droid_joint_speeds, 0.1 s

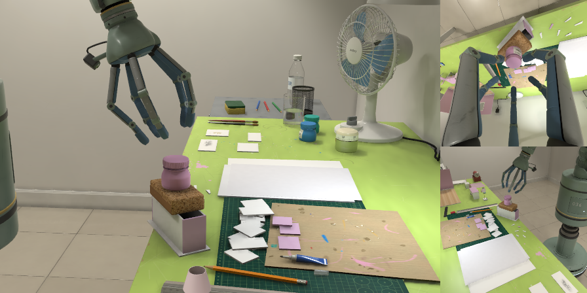R joints 61 6 -1 30 7 5 -41, 272 -438 204, 20 -37 -91, 87 -36 34, 74, tips 0 -43 192, 41 -13 191, 25 35 192, -25 35 191, -41 -13 192. Torso joints 113. Camera -274 -1178 455, 64 71 -29, 74 -67 2

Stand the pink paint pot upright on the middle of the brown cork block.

[-0.01, -0.10, -0.01, 0.02, 0.00, 0.08, 0.02, 0.59, 0.000, 0.000, 0.000, 0.000, 0.000, 0.000, 0.000, 0.000, 0.000, 0.000, 0.000, 0.000, 0.000, 0.000, 0.000, 0.000]
